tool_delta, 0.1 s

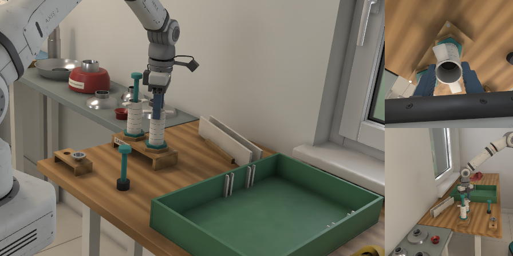R -51 489 1378, 0 100 0, -9 0 -100, 39. Camera 639, 3 36 93, 100 -9 0

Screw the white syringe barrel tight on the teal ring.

R501501500500500561495
